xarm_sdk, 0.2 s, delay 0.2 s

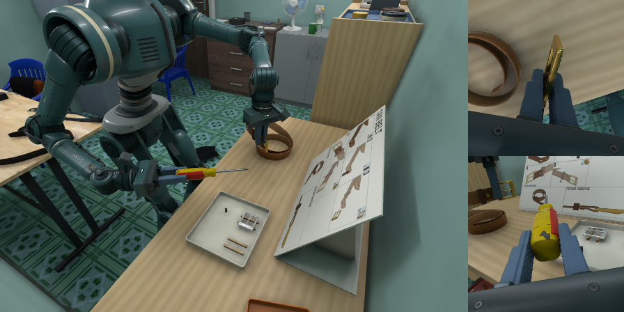R 331 -267 113, 87 49 0, 49 -87 10, 28. L 487 -34 120, 0 2 -100, -68 -74 -1, 8. Base. Camera 650 -655 568, -30 72 -63, 92 38 -1
right.set_servo_cartesian([331.3, -266.7, 113.1, 91.8, -84.4, 117.7])
right.set_gripper_position(213)
left.set_servo_cartesian([487.0, -33.6, 120.3, -179.2, 0.8, -42.6])
left.set_gripper_position(64)
base.move(0.0, 0.0, 0.0)

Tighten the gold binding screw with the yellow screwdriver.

right.set_servo_cartesian([324.5, -187.9, 116.5, 92.5, -80.8, 133.8])
right.set_gripper_position(0)
left.set_servo_cartesian([486.9, -33.5, 120.0, -179.2, 0.9, -42.6])
left.set_gripper_position(2)
base.move(0.0, 0.1, 0.0)
